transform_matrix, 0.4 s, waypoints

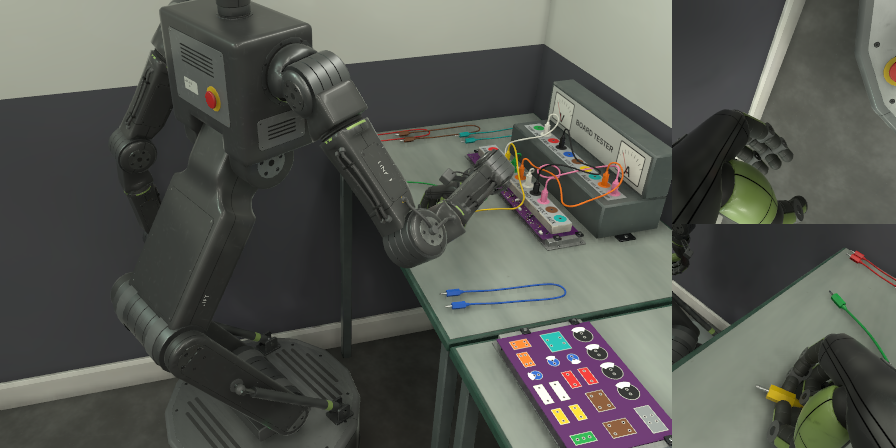R 324 -250 794, -28 4 -96, 16 99 0, 0, tips 18 36 105, 19 56 106, 6 44 66, -10 40 59, -21 39 54. L -162 304 438, -69 -32 -65, -40 -58 71, 36, tips 15 -21 124, 21 -72 126, 4 -73 125, -12 -73 122, -27 -75 109. Base. Camera -649 -1121 1668, 52 65 -55, 77 -63 -1
right matrix: -0.946 0.163 -0.279 0.324 0.158 0.987 0.043 -0.250 0.282 -0.003 -0.959 0.794; gripper: 0.000; thumb: 0.018 0.036 0.105; index: 0.019 0.056 0.106; middle: 0.006 0.044 0.066; ring: -0.010 0.040 0.059; little: -0.021 0.039 0.054
left matrix: 0.608 -0.400 -0.686 -0.162 -0.746 -0.585 -0.319 0.304 -0.273 0.706 -0.653 0.438; gripper: 0.036; thumb: 0.015 -0.021 0.124; index: 0.021 -0.072 0.126; middle: 0.004 -0.073 0.125; ring: -0.012 -0.073 0.122; little: -0.027 -0.075 0.109
base: 0.000 0.000 0.000

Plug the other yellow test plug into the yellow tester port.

right matrix: -0.945 0.177 -0.274 0.326 0.174 0.984 0.032 -0.253 0.275 -0.017 -0.961 0.810; thumb: 0.019 0.044 0.102; index: 0.020 0.048 0.103; middle: 0.006 0.045 0.062; ring: -0.010 0.041 0.057; little: -0.021 0.041 0.051
left matrix: 0.607 -0.400 -0.686 -0.162 -0.746 -0.585 -0.319 0.304 -0.274 0.705 -0.654 0.439; gripper: 0.037; thumb: 0.015 -0.021 0.125; little: -0.027 -0.076 0.110
